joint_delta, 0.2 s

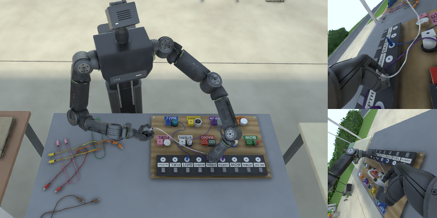R joints 14 20 -30 115 72 -67 71, 384 51 209, -46 88 -11, 75 33 -57, 3, tips 14 28 90, 15 48 91, 6 38 53, -8 36 47, -18 35 43. L joints 56 45 -69 48 114 -65 -80, 559 332 55, -7 -3 -100, -38 93 0, 10, tips 13 -23 104, 14 -53 104, 5 -37 58, -8 -34 54, -18 -33 49. Torso joints 811. Base. Camera 1162 -169 1436, -57 21 -79, 31 95 3

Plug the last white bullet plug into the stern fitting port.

R497501500504499501501497t500505498i501493496m500500500r500499500l500500500 L507520501539494499526506t500502500i497489500m500500508r500500500l500500500 B500500500
